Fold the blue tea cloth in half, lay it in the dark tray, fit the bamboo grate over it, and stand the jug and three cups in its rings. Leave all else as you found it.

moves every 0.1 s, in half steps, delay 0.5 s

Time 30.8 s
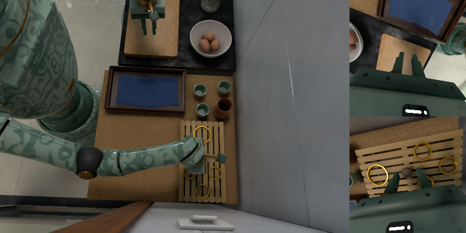C572 R538726280532595502504501400046e448682272 L487692390501599484400500492022e464669460

R500498500502500499466
hold
hold
hold
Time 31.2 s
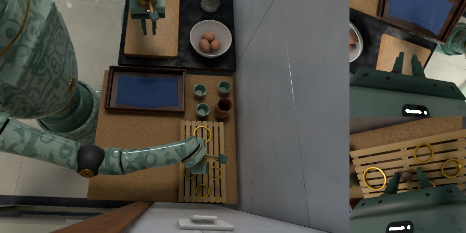C572 R538727280533595501504500400035e449681272 L487692390501599484400500492022e464669460

R499474502
R497448503
R491432506499498498500
R479432514500494500500 L498498501
R452440529500484500500
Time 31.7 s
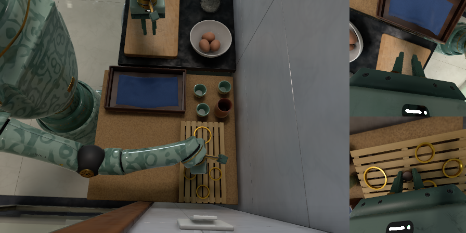C572 R539727280533595502504500400025e449681272 L487692390501599484400499492022e464669460

R430450547500474500500
R422462558500472500500
R428472563499472502500
R444484556499468502500
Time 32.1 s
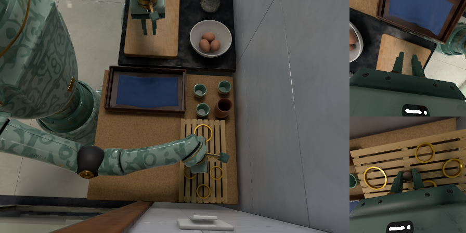C572 R538719280533594502505501400025e449681271 L487692390501599484400499492022e464669460

R463492547501462502500
R469498546501462502500
R466498550500462500500
R462498553500462500500
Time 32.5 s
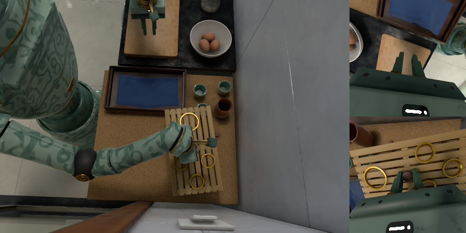C572 R526708289533594507520500402025e444688270 L487692390501599484400499492022e464669460

R463498555500462500500
R463500555500464500500
R463500555501464502500
R463498555501464502500
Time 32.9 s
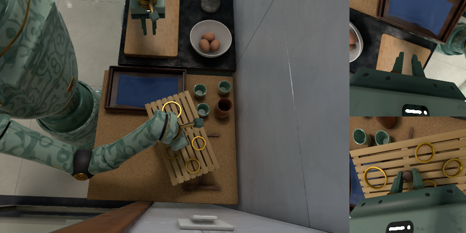C572 R516706300529594515544500410025e442691271 L487692390501599484400499492022e464669460

R463498555500462500500
R462498553500462500500e506494498
R462498553500464500500e506492500
R462498551500464500500
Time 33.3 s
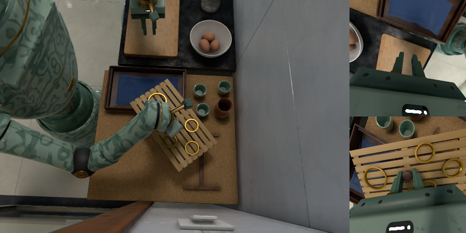C572 R508706313524594523569500428025e440693273 L487692390501599484400499492022e464669460

R462498553500464500500
R462498553500464500500
R464498551500464500500
R467500546500464500500e511490511
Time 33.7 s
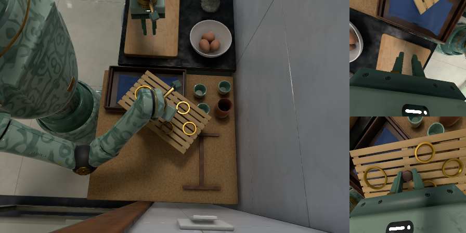C572 R501707324517595528585500447025e441693274 L487692390501599484400499492022e464669460

R471502539500466500500e511490510
R476508533501474502500
R479514528501482502500
R481526524500490500500
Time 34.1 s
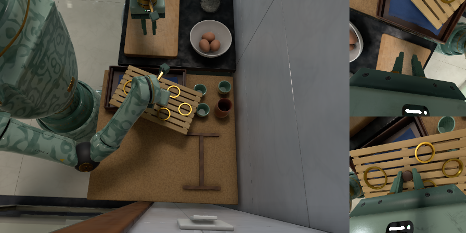C572 R493707336508595531597500475025e443692278 L487692390501599484400499492022e464669460

R483534521502494499500
R486538516502496499500
R489536511500496500500
R493522506
